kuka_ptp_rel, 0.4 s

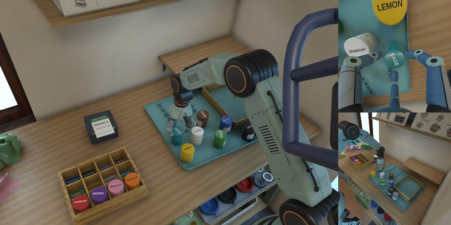R joints 10 43 88 1 44 -49, 551 -98 91, 0 0 -100, 79 61 0, 60, tips 0 -38 147, 33 19 147, -33 19 147. Torso joints 311. Base. Camera 15 490 974, 50 -50 -71, -66 -75 5

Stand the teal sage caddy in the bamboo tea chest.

PTP_REL {A1 -0.07, A2 1.63, A3 -0.02, A4 0.03, A5 -1.61, A6 0.02}
GRIP(35.3)
SET_thumb({thumb_x 0.0, thumb_y 5.7, thumb_z -0.2})
SET_index({index_x -6.0, index_y -3.1, index_z 0.0})
SET_middle({middle_x 4.3, middle_y -2.8, middle_z -0.2})
